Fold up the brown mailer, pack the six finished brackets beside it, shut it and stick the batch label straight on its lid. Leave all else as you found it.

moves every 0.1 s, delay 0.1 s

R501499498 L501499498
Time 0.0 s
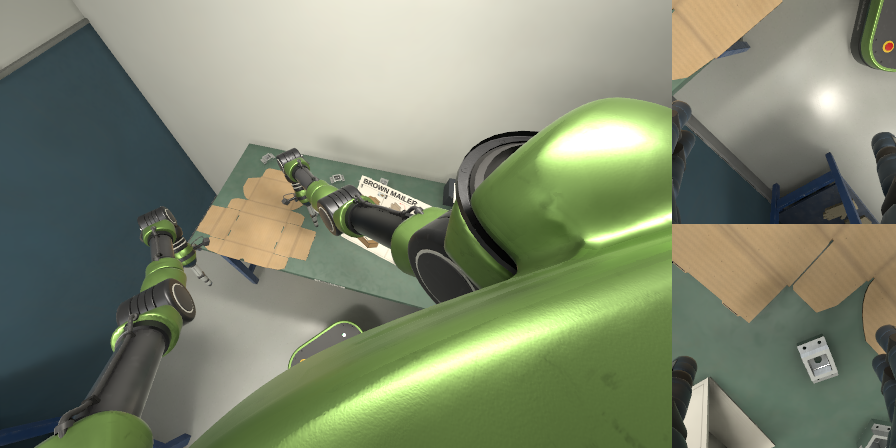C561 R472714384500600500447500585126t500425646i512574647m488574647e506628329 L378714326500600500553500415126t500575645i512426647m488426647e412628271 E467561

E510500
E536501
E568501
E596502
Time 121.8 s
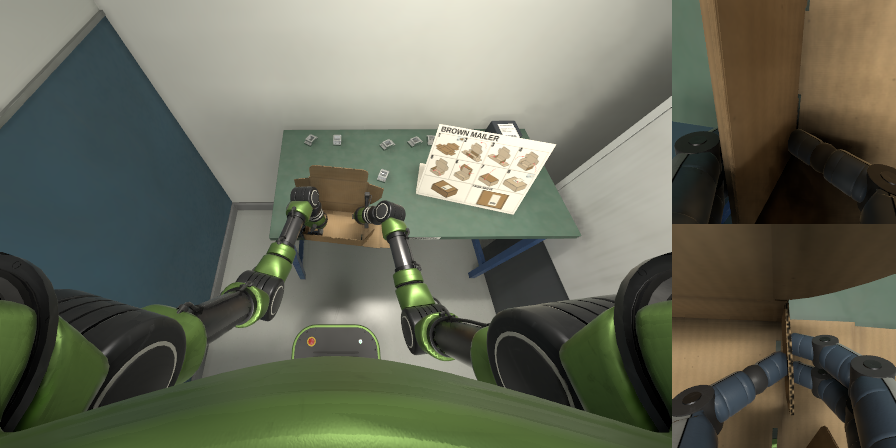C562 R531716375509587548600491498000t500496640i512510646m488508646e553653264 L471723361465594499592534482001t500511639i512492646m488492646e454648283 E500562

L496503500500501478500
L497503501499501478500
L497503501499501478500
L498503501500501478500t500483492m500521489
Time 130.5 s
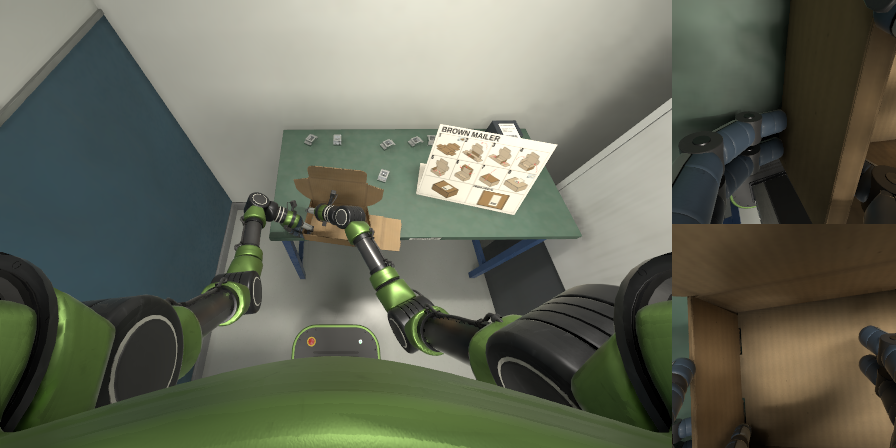C562 R492709374497588548597514482121t500425643i512562648m488563647e546652266 L470723360537593498591464482005t500517641i512494646m488494646e441648283 E500562

R505513498t500512504
R506515498t500515504 Lt500473483m500511497
R506516498t500518505
Rt500520506
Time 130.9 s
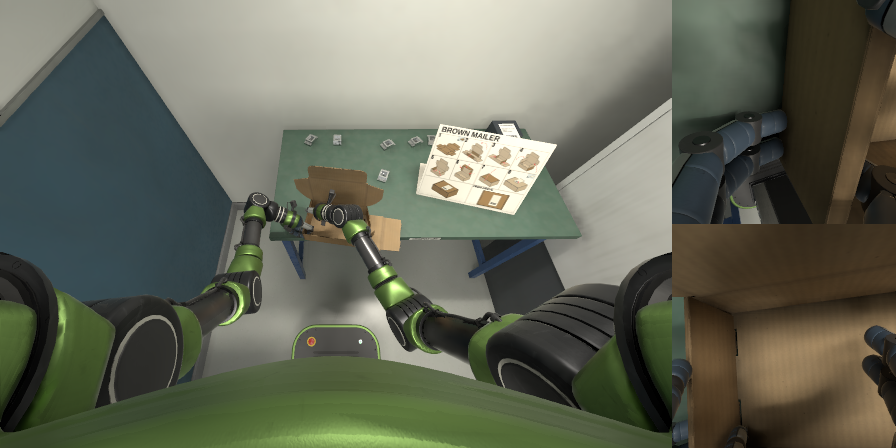C562 R492710374499588547598511481126t500423642i512566647m488566647e546652267 L470723360537593498591464482005t500517641i512494646m488494646e441648284 E500562

R505515497t500522507
Rt500524507
Rt500526507
Rt500528507
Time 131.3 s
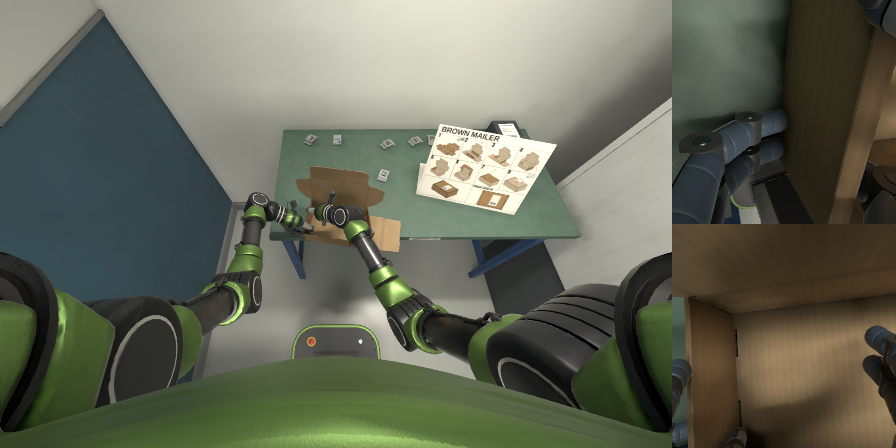C562 R492710375497588548597513482126t500424642i512566647m488566647e546652267 L470723360537593498591464482006t500517641i512494646m488494646e441648284 E500562

Rt500529507
Rt500530507
Rt500531507
R505515497498500493500t500532507
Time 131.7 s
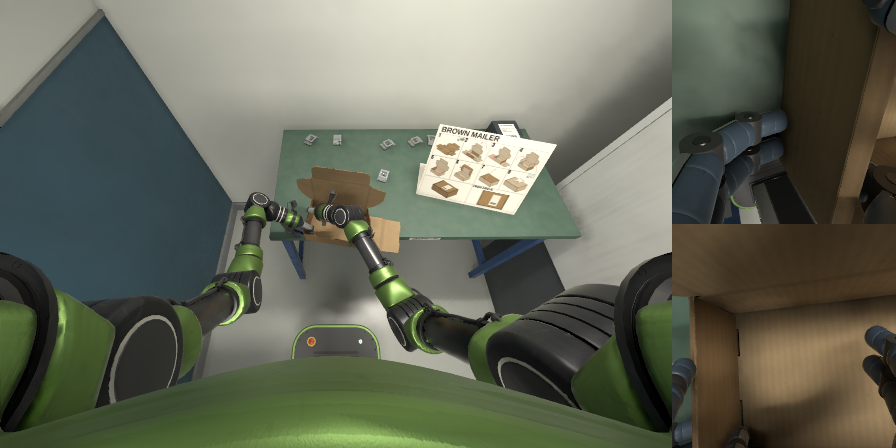C562 R492710375496588548597514482123t500427643i512566647m488566647e546652267 L470723360537593498591464482006t500517642i512494646m488494646e441648284 E500562

R505518497499500499500t500532507
R505522497499500506500t500533507
R505524496500500512500
R505525496500501515500
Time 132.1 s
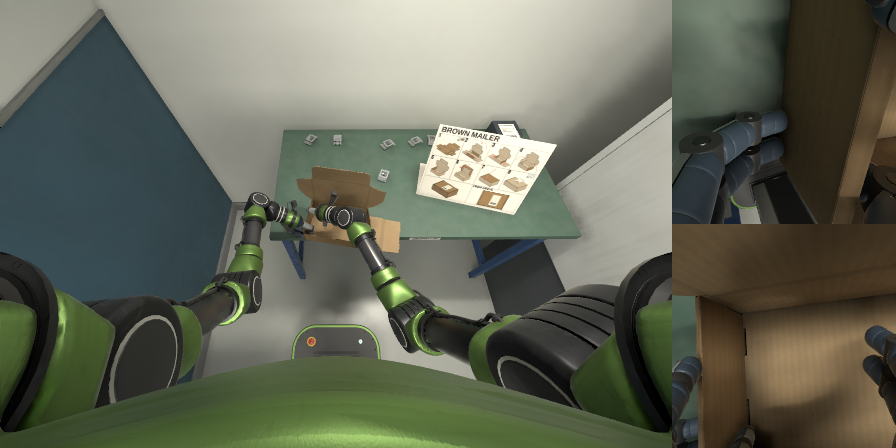C562 R491711375488586549596522483119t500430645i512566647m488566647e547652266 L470723360537593498591464482006t500517642i512494646m488494646e442648284 E500562

R504525496501501515500
R503524497501501515500t500531505 Lt500473483i500513495m500512496
R503519497501501511500
R504513497500501508500
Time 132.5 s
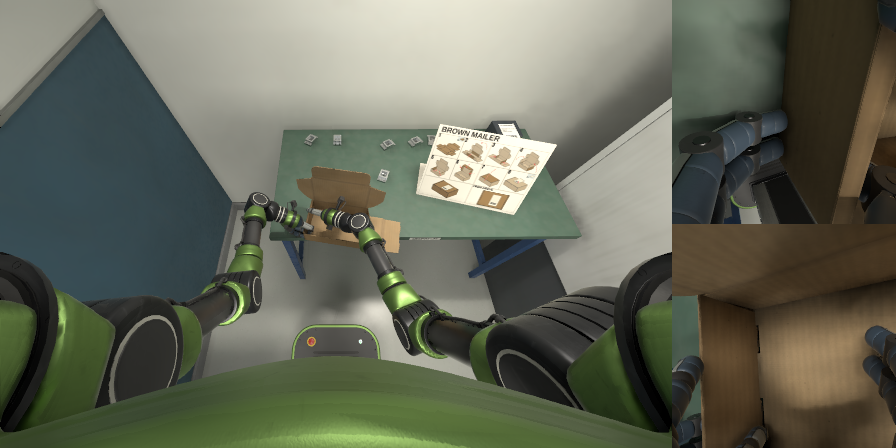C562 R490714375468579553587546484117t500433646i512566647m488567646e550653264 L470723360537593498591464482006t500517642i512494646m488494646e441648284 E500562

R504511497500501506500t500530504m500499501
R504510497500501506500t500528503
R502510497500500504500t500520501m500499501
R502510497t500517501m500500501
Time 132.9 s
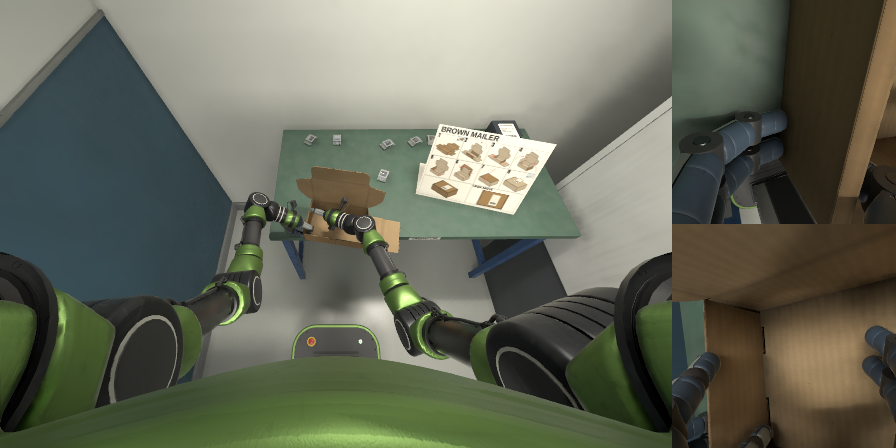C562 R491714375464576554584551484106t500443648i512566647m488566646e550653264 L470723361536593499592464482006t500517642i512494646m488494646e441648284 E500562

Rt500515501
Rt500513501
Rt500511501
Rt500509500m500500502
Rt500508500
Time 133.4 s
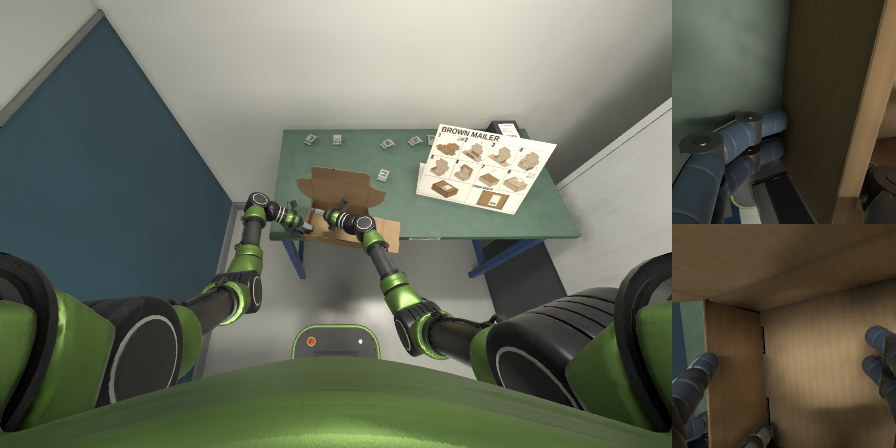C562 R491714375464577554585551484107t500442648i512566647m488565646e550653264 L470723360536593498591464482006t500517642i512494646m488494646e441648284 E500562

Rt500506500
R500509497500500505500t500505500
R499508498501499509500t500504500m500503500
R498507498502499510500t500502500
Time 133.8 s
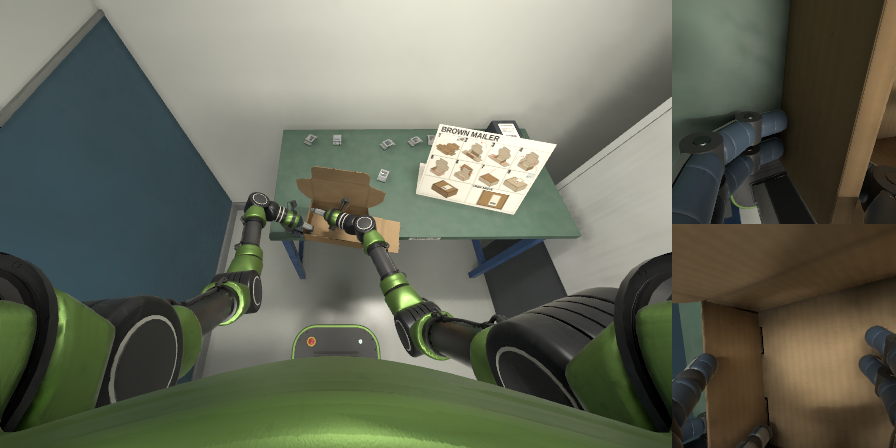C562 R491714375464577554584551483104t500443647i512566647m488563648e550653264 L470723360536593498592464482006t500517642i512494646m488494646e441648284 E500562

R497507498502499509500t500492499m500504500
R497509498501499505500t500489499m500504500
R497510498500499502500t500491499m500504500
R498511498499499499500t500495499
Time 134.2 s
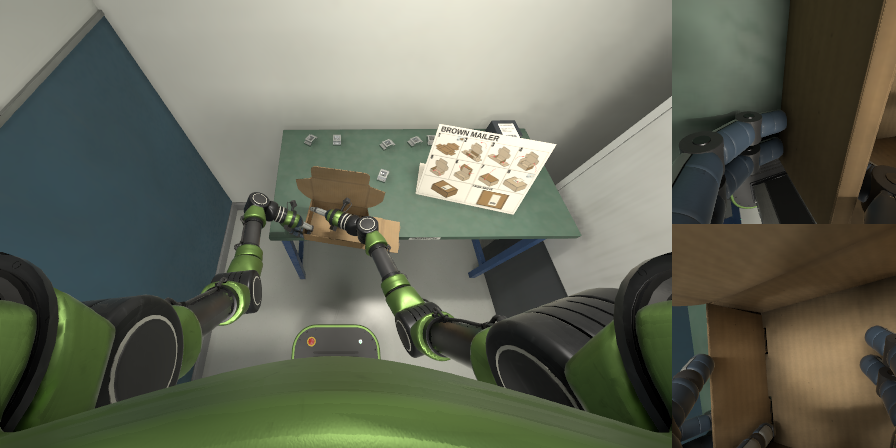C562 R491713375462575554582554483113t500435646i512566647m488564647e550653263 L469723361536593498592464482006t500517642i512494646m488494646e441648284 E500562

R498512498499499498500m500505499
R499512497499499497500m500506499
R501512497500499496500m500508498 Li500512495
R502512497500499496500m500510498
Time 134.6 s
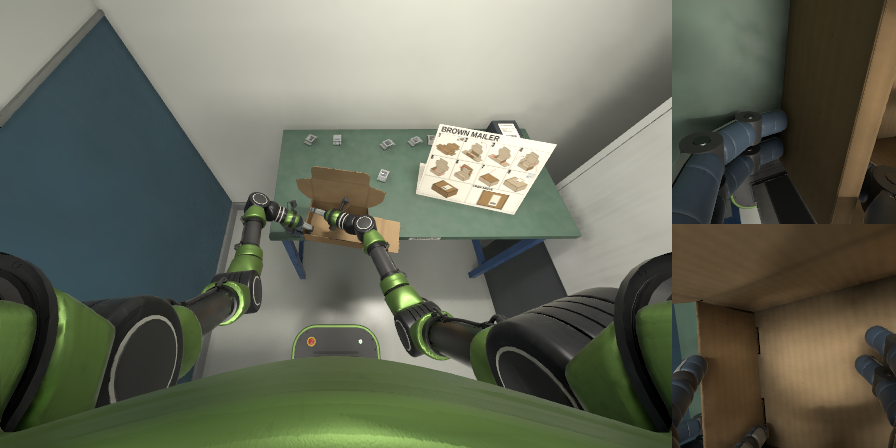C562 R492714374466578553586549482113t500433646i512566647m488560648e550653264 L470723360536593498591464482006t500517642i512494646m488494646e441648284 E500562

R504512498500499496500m500513497
R504512498499499495500m500516496
R505513498499499494500m500520495
R504511498498499489500m500522495
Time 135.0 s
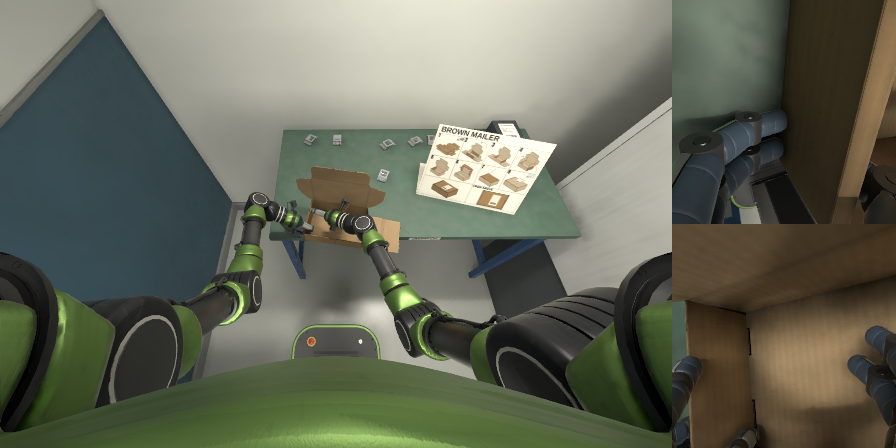C562 R493715374470580552588545482115t500430644i512566647m488556649e550653263 L470723360536593498591464482006t500517642i512494646m488494646e441648284 E500562

R504508498497499483500t500505502m500524494
R503504497495499477500t500508503m500524493
R503502497494499473500t500512504m500517494
R503503497495499476500t500516505m500509496 Li500512496m500513495
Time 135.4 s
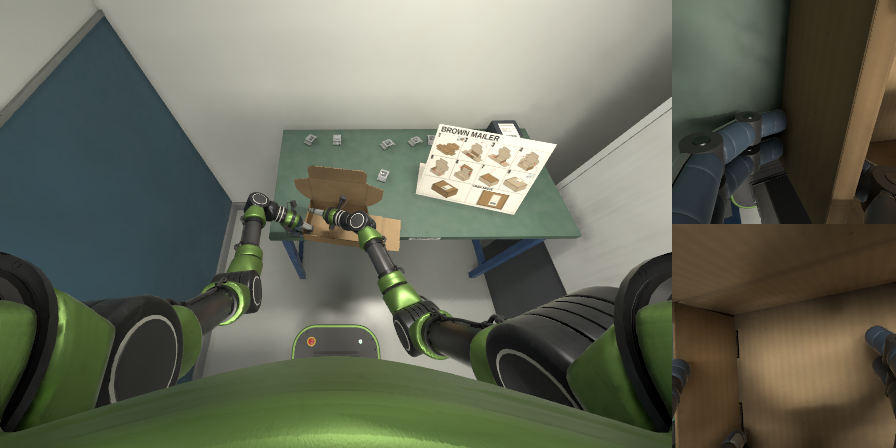C562 R494714374482585550593531482126t500421641i512566647m488575644e549653264 L469723360536593498591464482005t500516641i512494646m488494646e441648284 E500562

R504506497496500482500t500521507m500501499
Rt500526509m500490503
Rt500530509m500487504
R505513496498499493500t500533510m500488504
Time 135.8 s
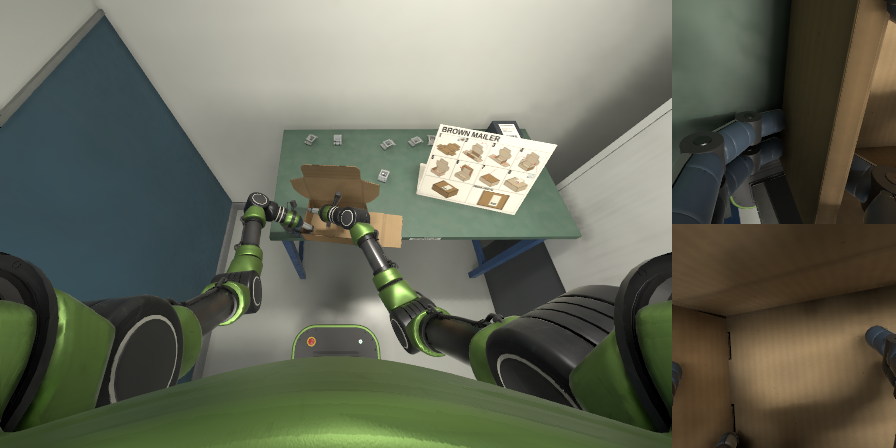C562 R495712374493587548596518481126t500418639i512566647m488576644e548653265 L470723360537593498591463482005t500516641i512494647m488494647e441648284 E500562

Rt500535510
Rt500537509
Rt500539509
R505514497497500491500t500540508
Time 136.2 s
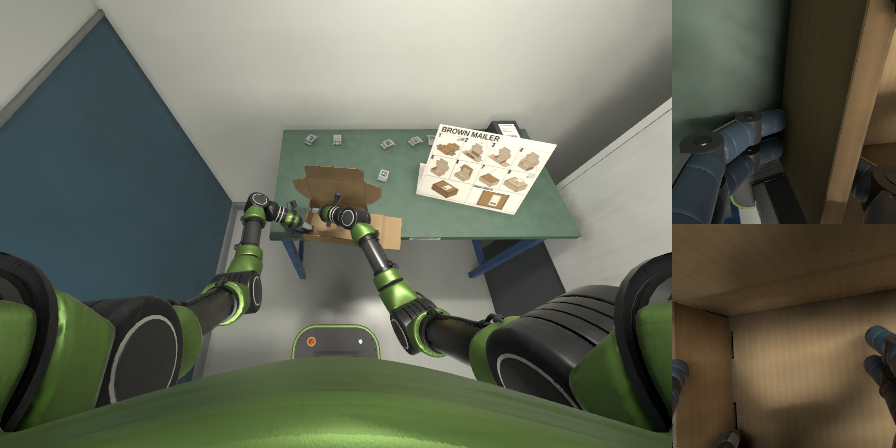C562 R495711375491587549596520482126t500422642i512566647m488567647e548653265 L470723360537593498591464482005t500516641i512494647m488494647e441648284 E500562

R506512497496500486500t500541507
R506510497495500480500t500540507
R507508498494500475500t500539506
R507508498494500473500
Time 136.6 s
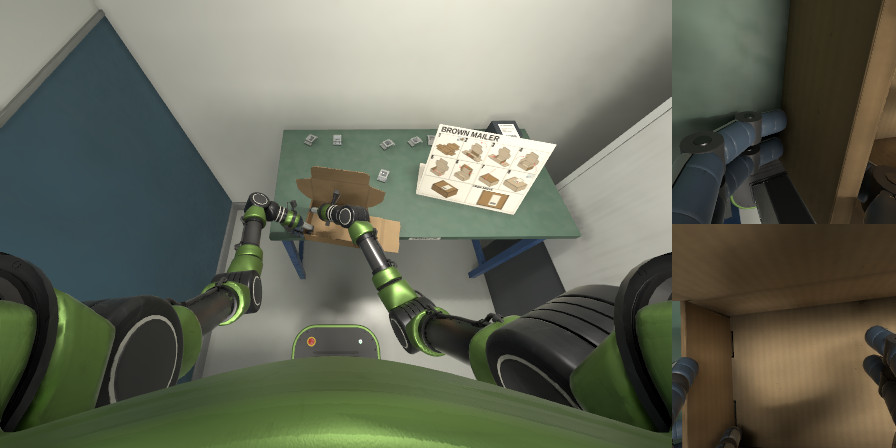C562 R495709375496588548598514483122t500428644i512566647m488566647e547653266 L470723361536593499591464482006t500517642i512494647m488494646e441648284 E500562

R507509498494501472500t500537505
R506510498494501471500
R507511498493501470500t500537505
R507512498493502470500
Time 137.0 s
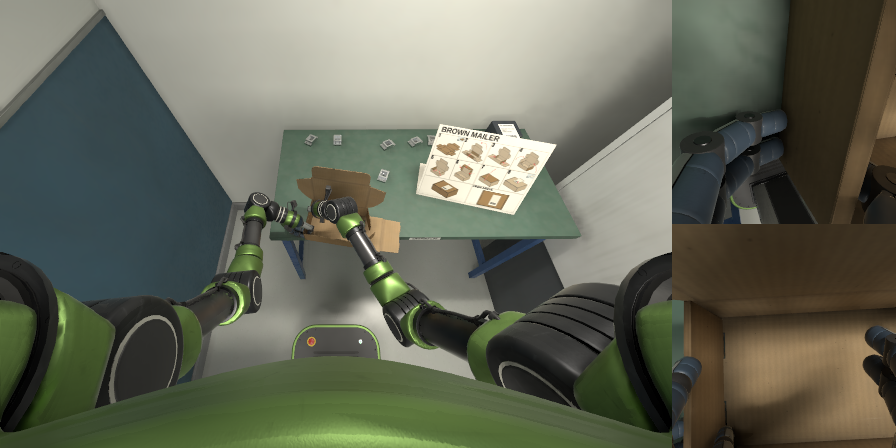C562 R494705375513588546598494484120t500430644i512566647m488566647e544651270 L470723361537593499591464482006t500517642i512494646m488494646e442648285 E500562

R509516498494502475500
Rt500535505
R514522497t500533505
hold
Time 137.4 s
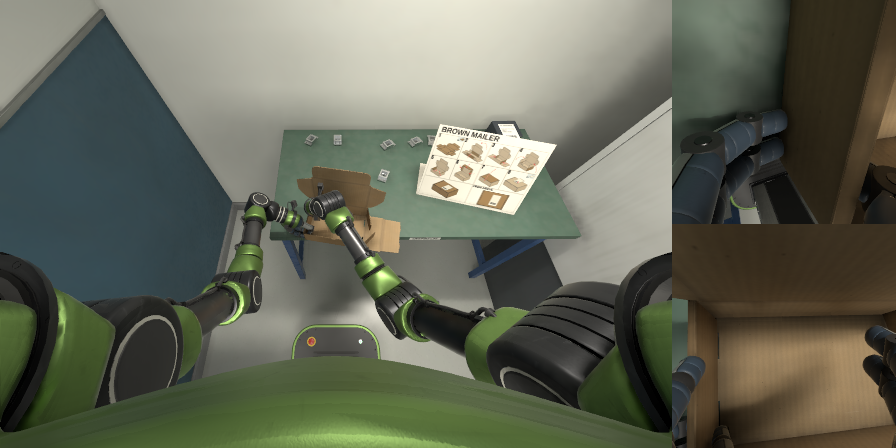C562 R493703375524587544597481484117t500432645i512566647m488566647e540650274 L470723361537593499591464482006t500517642i512494646m488494646e442648285 E500562

hold
Rt500532505
hold
Rt500531505
R515524498495502486500
R516525498495502485500
R517527498495503484500t500531505
R518529498495503483500
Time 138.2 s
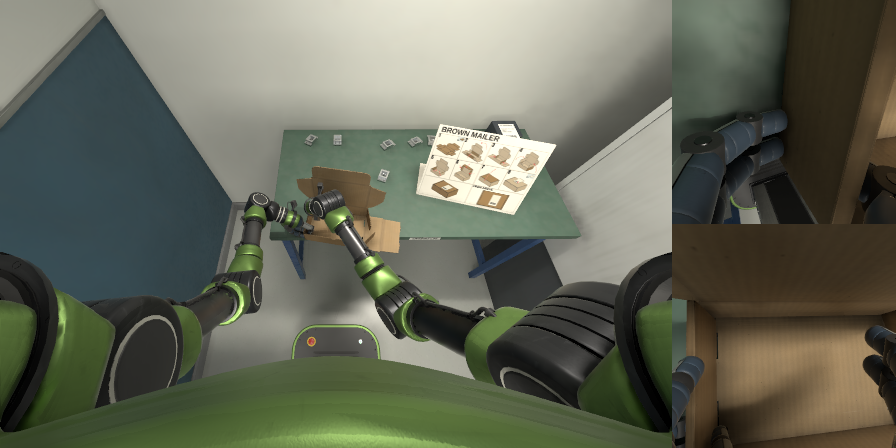C562 R493702376524587544597480484118t500431644i512566647m488566647e540650274 L470723361537593499591464482006t500517642i512494646m488494646e442648285 E500562

R519530498495503482500t500531505
R520532498495503482500
R520533498495504482500t500531506
hold
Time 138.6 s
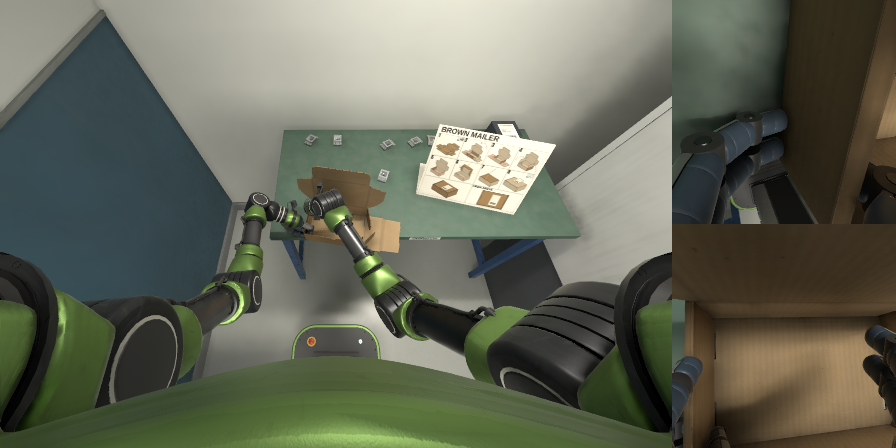C562 R493702376526586544597479485119t500430644i512566647m488566647e540649275 L470723361537593499591464482006t500517642i512494646m488494646e442648285 E500562

hold
Rt500532506
hold
R518533498t500533506
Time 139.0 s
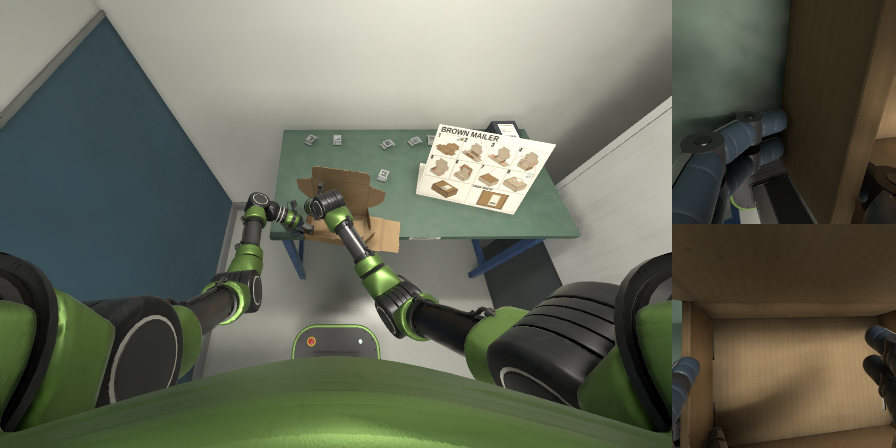C562 R494702376526586544597479484121t500428644i512566647m488566647e540650275 L470723361536593499592464482006t500517642i512494646m488494646e442648286 E500562

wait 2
R517532498494503482500t500534506 Lt500485493i500506498m500507498
R516531498494503483500 Lt500499500i500501500m500501500
R516529498495503484500 L499499500t500501500i500498500m500499500
R515528498495503485500 L500499500t500502499i500497500m500497500
R514527498 L501498501t500502499i500496500m500496500
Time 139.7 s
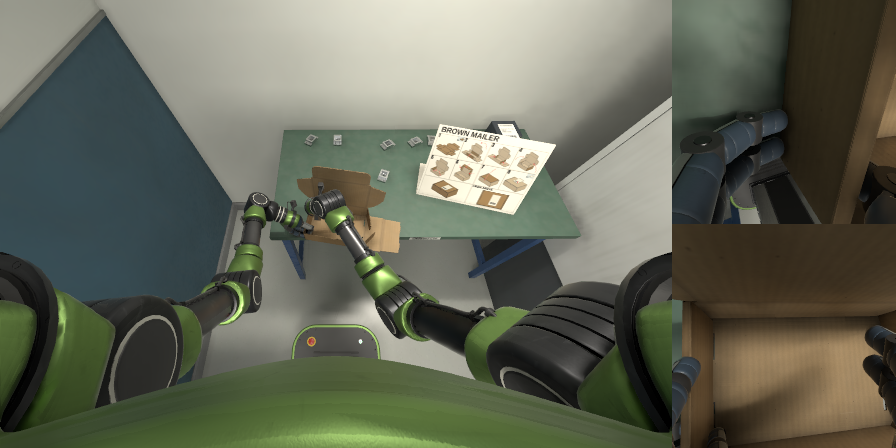C562 R494702376525586544597480484120t500429644i512566647m488566647e540650275 L470723361537593499591463482009t500520643i512494647m488493647e442648285 E500562

R513525498495502486500 L501497502
R512524497496502487500t500533505
R512523497496502488500 L501499502
hold
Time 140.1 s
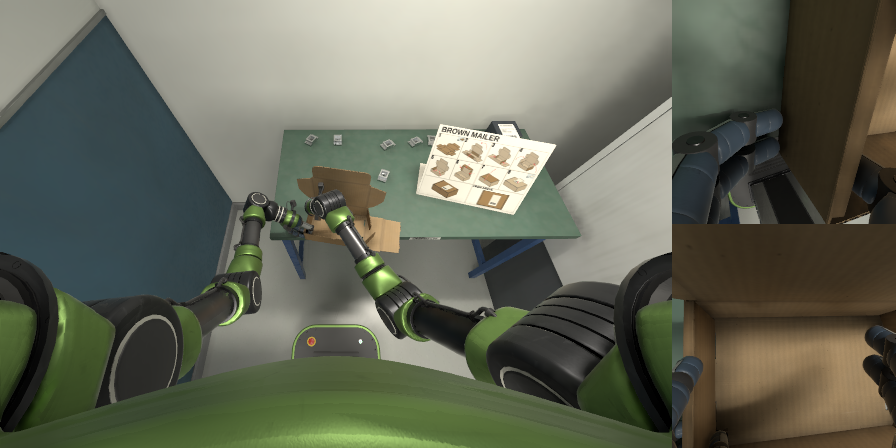C562 R494703376524586544597481484119t500431645i512566647m488566647e541650274 L470722361538593499591463482016t500523642i512490647m488490647e442648285 E500562

R513522497
Rt500515503
Rt500483498 Lt500500501i500495500m500495500
Rt500475497 Lt500500501
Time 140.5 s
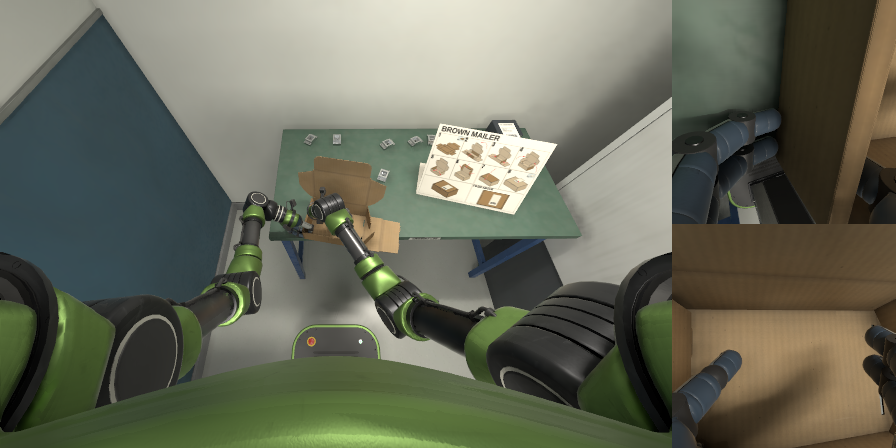C562 R496708373532586540595472484091t500458650i512566647m488566647e538649273 L469722359538593498591463482017t500523642i512489647m488488647e441648282 E500562

Rt500479496 Lt500500501i500496499m500496499
Rt500489497 Lm500498499
Lm500499499
Lt500501501i500503499m500503499
